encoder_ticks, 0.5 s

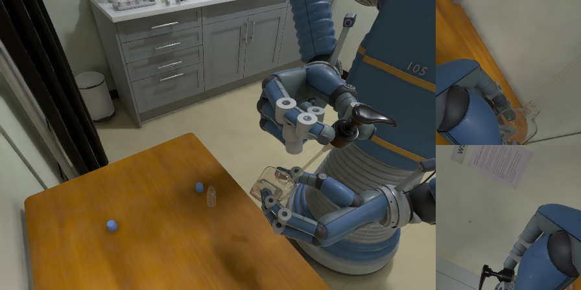R joints 122 7 40 109 -16 69 65, 758 142 466, 37 91 17, 93 -37 0, 13, tips 28 47 198, 29 100 200, 11 72 101, -18 69 90. L joints 113 13 14 114 -37 69 88, 713 44 203, 32 -95 -2, -90 -31 29, 39, tips 26 -40 198, 37 -106 199, 7 -105 199, -22 -103 194. Torso joints 238. Camera 1026 271 679, -40 -61 -69, -84 55 0
3437,2132,2504,3291,1870,2829,2793,13,28,47,198,29,100,200,11,72,101,-18,69,90,3337,2191,2203,3349,1625,2830,3053,39,26,-40,198,37,-106,199,7,-105,199,-22,-103,194,238

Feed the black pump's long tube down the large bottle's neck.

3465,2130,2490,3304,1893,2790,2768,0,29,54,197,29,95,199,11,72,100,-18,69,90,3337,2191,2203,3349,1624,2830,3055,24,26,-63,192,37,-93,196,7,-98,197,-21,-98,193,238
